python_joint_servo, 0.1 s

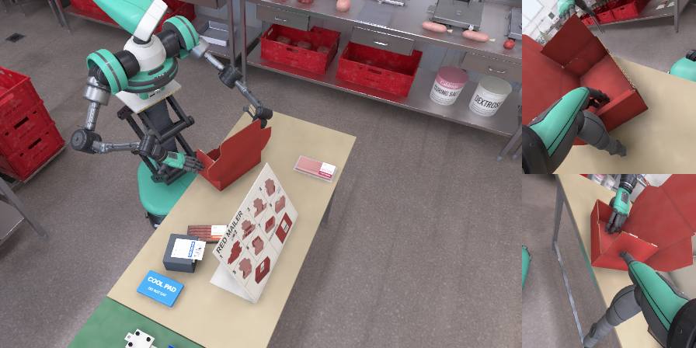R joints 32 48 -20 106 72 -80 -30, 480 -223 885, -3 -5 -100, 53 85 -6, 96, tips 22 -31 114, 25 146 94, 4 153 102, -18 145 97, -39 125 84. L joints 56 21 -39 61 76 -84 -72, 566 108 816, -1 1 -100, 3 100 1, 96, tips 15 8 124, 21 -101 125, 3 -110 124, -12 -102 122, -28 -101 104. Torso joints 248. Base. Camera 1450 -752 2119, -43 48 -77, 73 68 1
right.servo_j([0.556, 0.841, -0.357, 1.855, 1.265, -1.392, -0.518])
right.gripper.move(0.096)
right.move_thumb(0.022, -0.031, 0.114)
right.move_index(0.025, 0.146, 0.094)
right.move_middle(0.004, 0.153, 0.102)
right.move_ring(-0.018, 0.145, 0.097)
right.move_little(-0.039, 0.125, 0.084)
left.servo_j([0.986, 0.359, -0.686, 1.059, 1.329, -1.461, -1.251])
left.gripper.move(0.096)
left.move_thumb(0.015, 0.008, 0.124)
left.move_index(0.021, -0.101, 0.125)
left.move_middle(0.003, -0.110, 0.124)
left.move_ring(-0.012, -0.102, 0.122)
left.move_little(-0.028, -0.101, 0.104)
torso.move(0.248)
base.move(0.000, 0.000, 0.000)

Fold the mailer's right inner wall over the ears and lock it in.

right.servo_j([0.584, 0.823, -0.365, 1.821, 1.281, -1.400, -0.557])
right.move_thumb(0.015, -0.004, 0.124)
right.move_index(0.021, 0.122, 0.114)
right.move_middle(0.004, 0.098, 0.125)
right.move_ring(-0.013, 0.113, 0.119)
right.move_little(-0.029, 0.119, 0.091)
left.servo_j([1.000, 0.337, -0.731, 1.010, 1.278, -1.464, -1.243])
left.gripper.move(0.084)
left.move_thumb(0.015, 0.008, 0.125)
left.move_middle(0.005, -0.090, 0.129)
left.move_little(-0.028, -0.102, 0.104)
torso.move(0.247)
